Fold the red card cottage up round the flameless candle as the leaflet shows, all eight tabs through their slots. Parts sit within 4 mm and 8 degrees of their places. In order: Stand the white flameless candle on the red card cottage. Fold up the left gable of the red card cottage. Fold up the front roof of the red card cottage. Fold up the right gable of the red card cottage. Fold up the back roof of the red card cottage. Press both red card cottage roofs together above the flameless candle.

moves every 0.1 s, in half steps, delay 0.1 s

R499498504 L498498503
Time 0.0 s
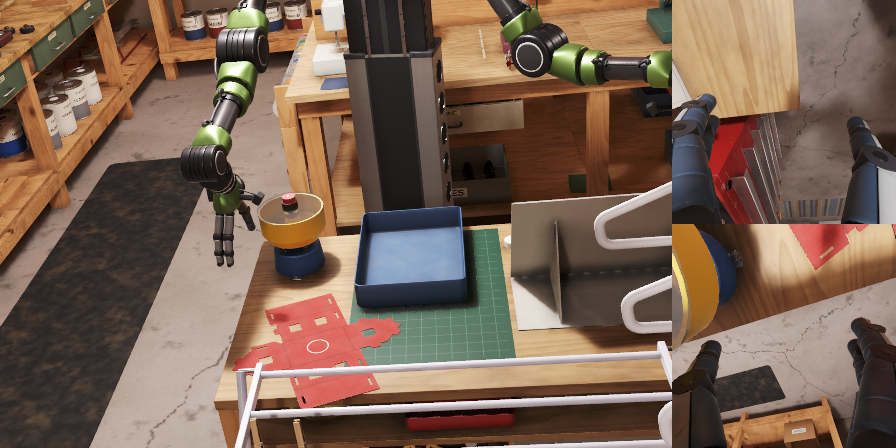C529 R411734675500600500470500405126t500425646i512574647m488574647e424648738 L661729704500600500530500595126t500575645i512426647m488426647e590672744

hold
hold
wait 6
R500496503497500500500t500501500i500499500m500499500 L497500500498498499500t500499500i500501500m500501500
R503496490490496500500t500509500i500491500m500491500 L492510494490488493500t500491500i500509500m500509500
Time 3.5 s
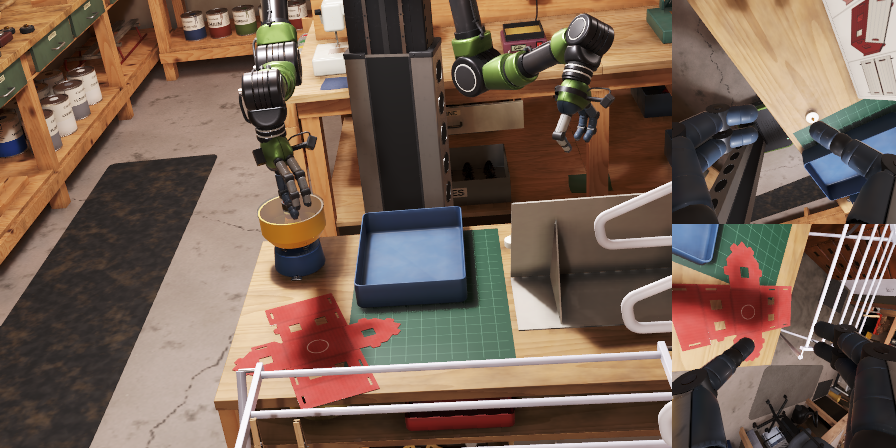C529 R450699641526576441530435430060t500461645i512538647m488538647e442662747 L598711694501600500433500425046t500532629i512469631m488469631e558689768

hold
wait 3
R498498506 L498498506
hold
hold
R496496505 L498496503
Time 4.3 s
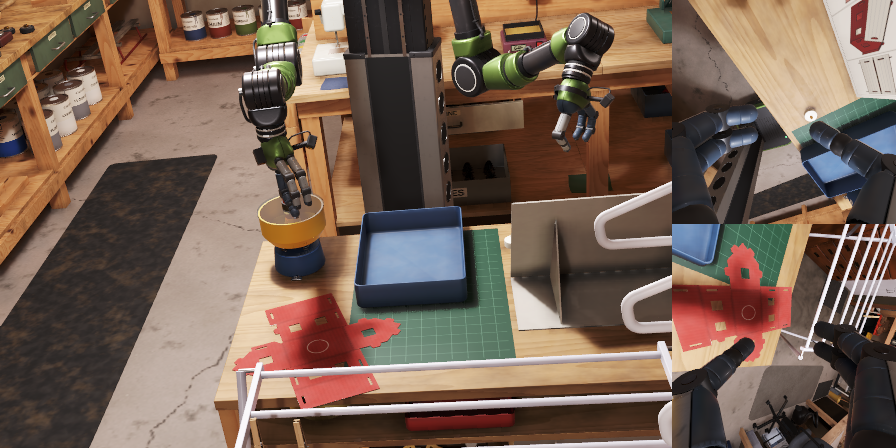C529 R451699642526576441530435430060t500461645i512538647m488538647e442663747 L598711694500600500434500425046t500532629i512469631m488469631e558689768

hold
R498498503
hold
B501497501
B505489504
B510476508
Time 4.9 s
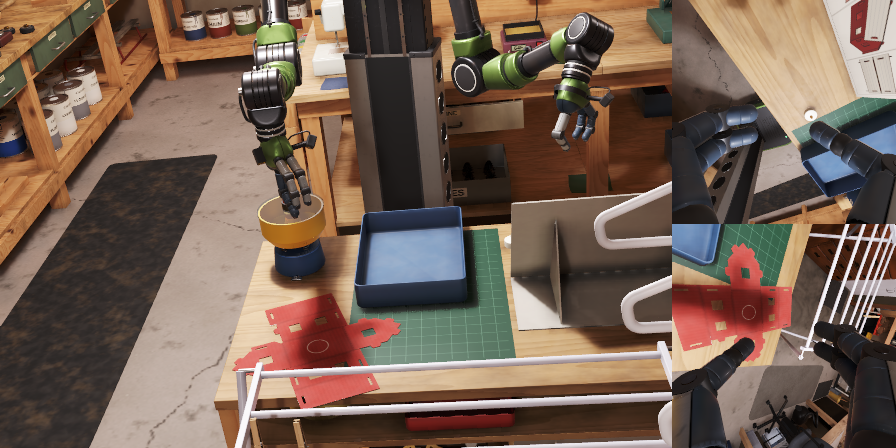C529 R450699642526576441530436430060t500461645i512538647m488538647e441663747 L597711695500600500434500425046t500532629i512469631m488469631e557689768

B515464512
B519454516
B523447518
B525443519
B524443519
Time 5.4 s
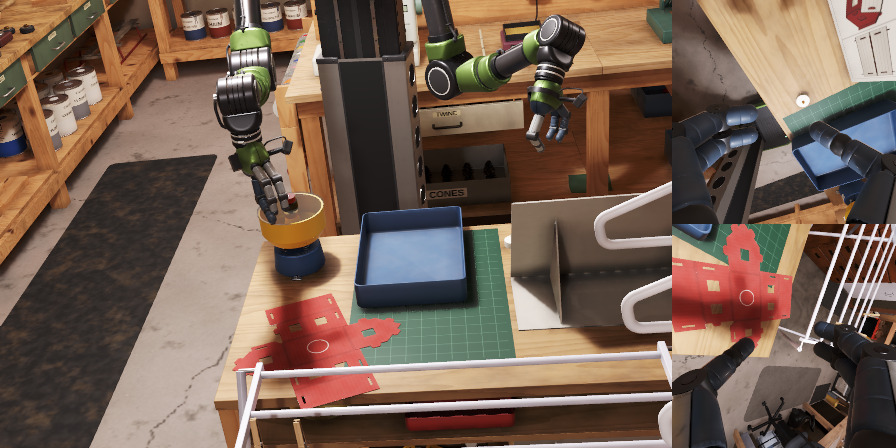C529 R437699637529576442534435431060t500461645i512538647m488538647e423663742 L581710697500600500437500422046t500532629i512469631m488469631e538689769

B522448518
B519456515
B515466512
L508502503 B509477508
hold
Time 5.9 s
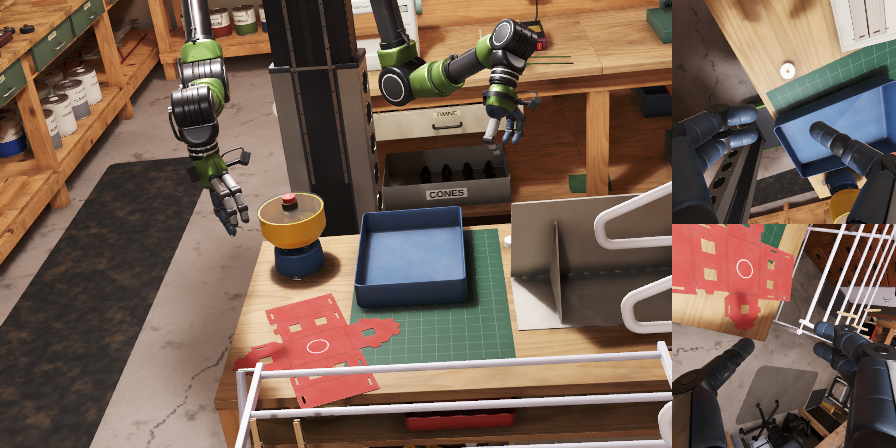C529 R419699631532576444537435434060t500461645i512538647m488538647e400663735 L560710699500600500442500418046t500532629i512469631m488469631e513689768

hold
hold
hold
hold
hold
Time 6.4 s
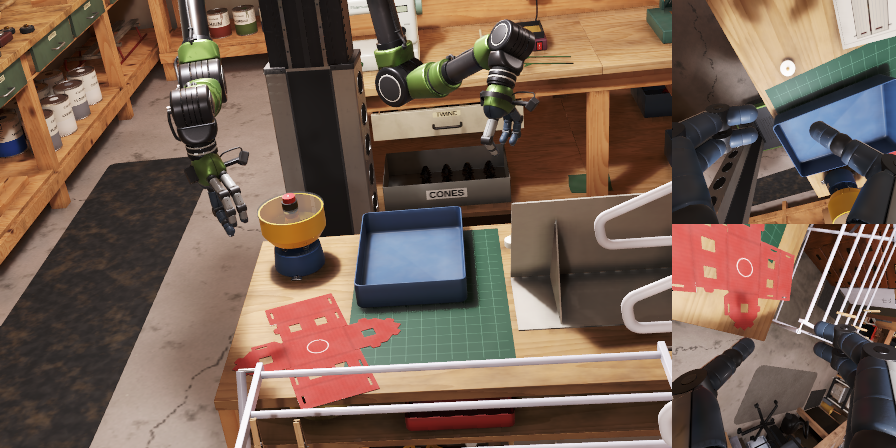C529 R420699631532576444538435434060t500461645i512538647m488538647e398663734 L560711700500600500443500418046t500532629i512469631m488469631e511689768

hold
hold
hold
hold
hold
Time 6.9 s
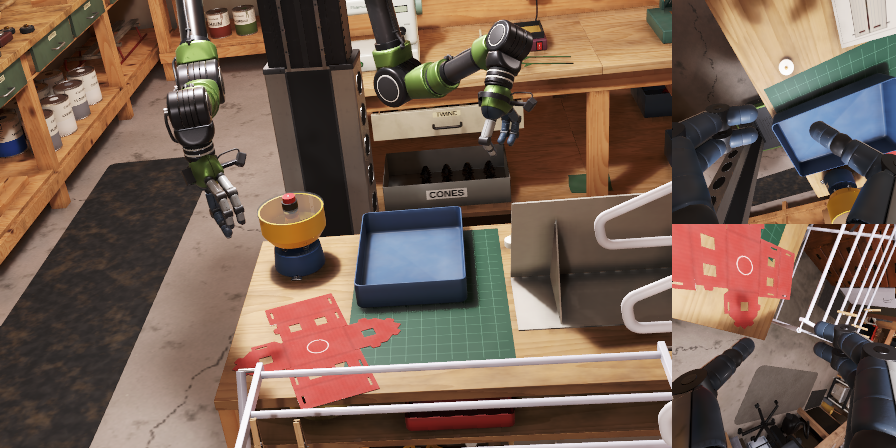C529 R418699630532576444538435434060t500461645i512538647m488538647e398663734 L559711699500600500443500418046t500532629i512469631m488469631e511689768

hold
hold
hold
R498504503e500504497 L498504503e501506498
R499516504e500516497 L499516504e501518498
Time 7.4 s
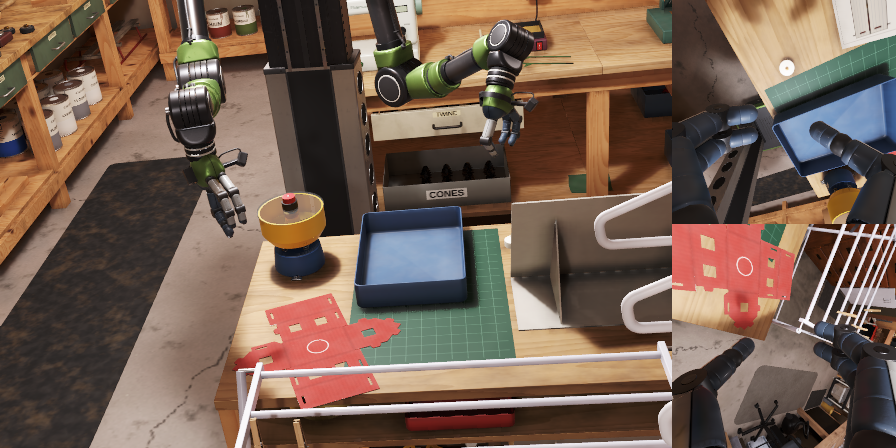C529 R419699630532576444538435434060t500461645i512538647m488538647e398663734 L559711699500600500443500418046t500532629i512469631m488469631e511689768

R500530503e500530497 L500532503e501532498
R500544503e500542497 L499544502e501544498
R499558502e501550498 L499556502e499552502
R498562503e500554500 L498562503e499554502
R498562503e500554500 L498562503e499554502
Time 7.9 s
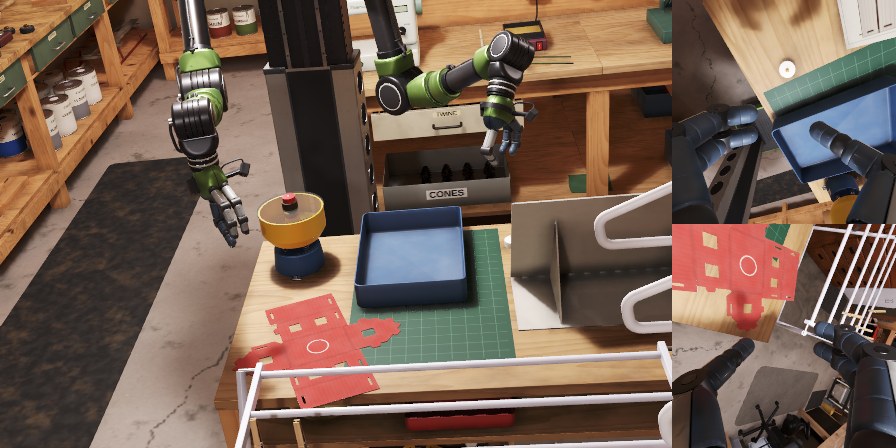C529 R419706630532576444538435434060t500461645i512538647m488538647e398669734 L559718699500600500443500418046t500532629i512469631m488469631e511695768

R498554503e500552497 L498554503e500554500
R498554503e500552497 L498554503e500554500
R498550503e500552497 L498550503e501554498
R498550503e500552497 L499550502e501554498
R498550503e500552497 L499550502e501554498
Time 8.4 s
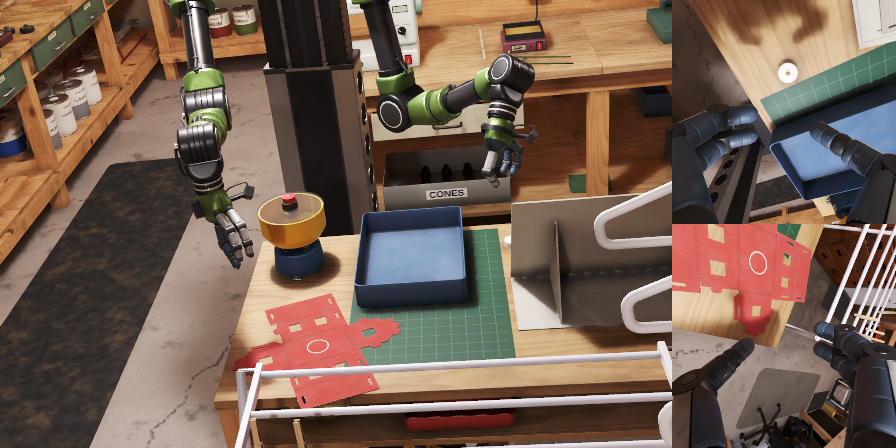C529 R419719630532576444538435434060t500461645i512538647m488538647e398681734 L559730699500600500443500418046t500532629i512469631m488469631e511707769

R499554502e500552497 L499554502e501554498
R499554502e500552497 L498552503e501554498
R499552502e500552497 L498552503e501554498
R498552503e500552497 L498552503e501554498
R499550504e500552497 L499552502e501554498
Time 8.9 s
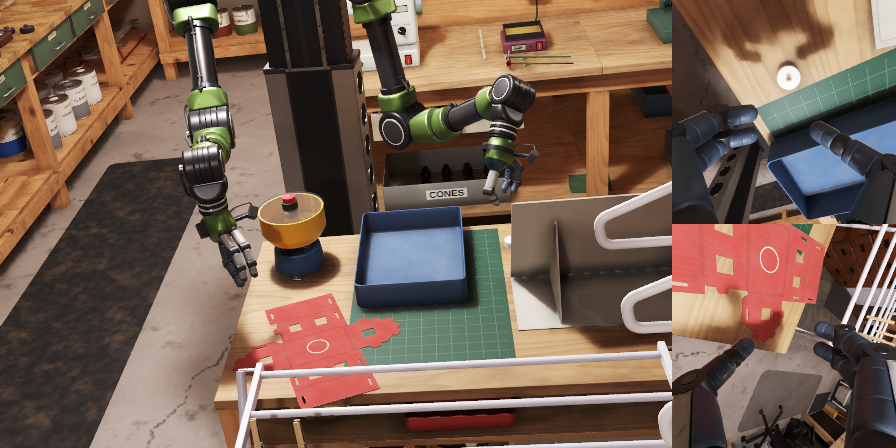C529 R419730630532576444538435434060t500461645i512538647m488538647e398692734 L559742699500600500443500418046t500532629i512469631m488469631e511718769

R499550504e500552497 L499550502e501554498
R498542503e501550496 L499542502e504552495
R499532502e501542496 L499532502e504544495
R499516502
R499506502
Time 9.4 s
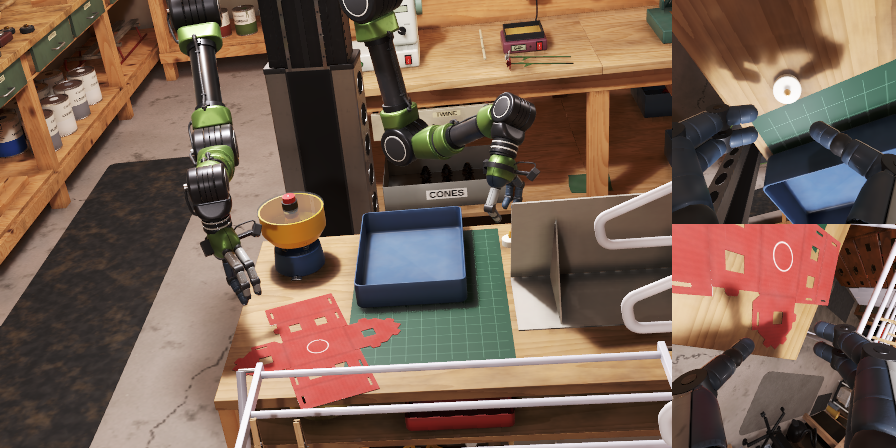C529 R419740630532576444538436434060t500461645i512538647m488538647e398703734 L559752699500600500443500418046t500532629i512469631m488469631e511730768

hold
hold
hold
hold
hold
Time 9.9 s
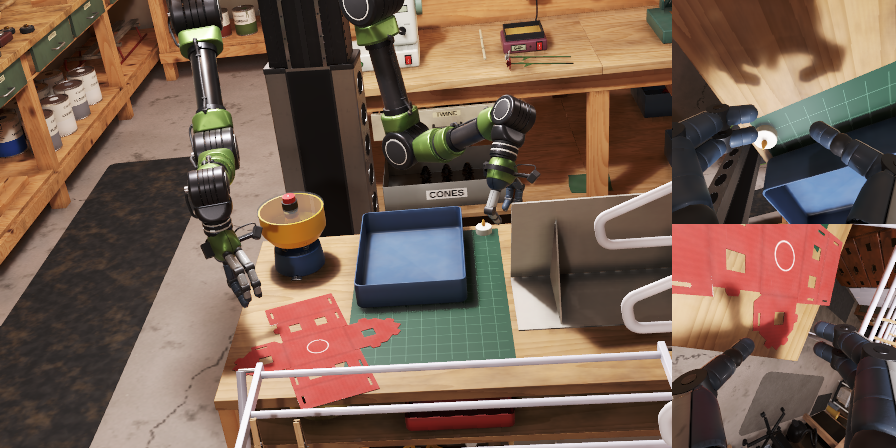C529 R419741630532576444538435434060t500461645i512538647m488538647e398705734 L559753699500600500443500418046t500532629i512469631m488469631e511731768

L495508521500484500500
L491516540500468500500
L485522558500460500500
L480522562498464499500
L462520559500488500500
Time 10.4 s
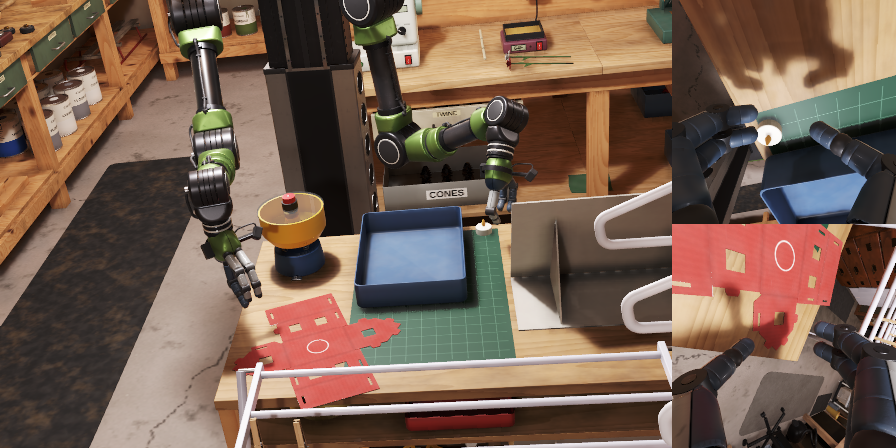C529 R419741630532576444538435434060t500461645i512538647m488538647e398705734 L558755706500600500457500410046t500532629i512469631m488469631e506732773

L448520551500514500500
L451528536500524500500
L465540521500522500500
L482550511
L493552507
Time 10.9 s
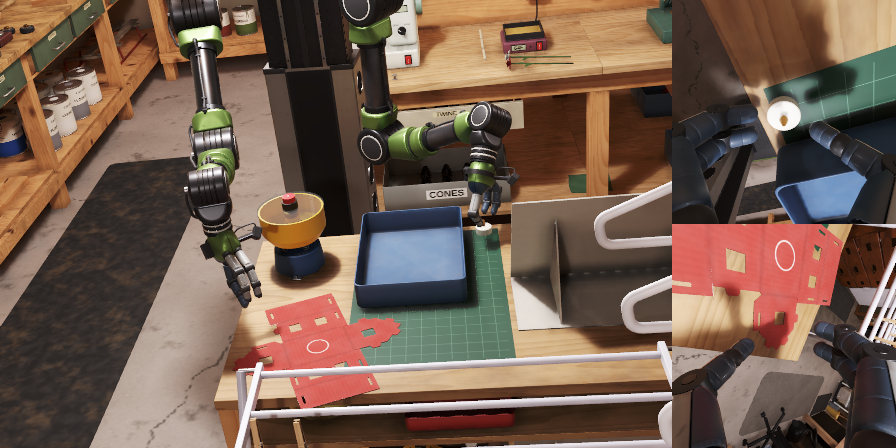C529 R419741630532576444538435434060t500461645i512538647m488538647e398704734 L549762713500600500451500413046t500532629i512469631m488469631e496732782

L498538503
hold
L499504502
hold
hold
Lt500492500i500508500m500508500
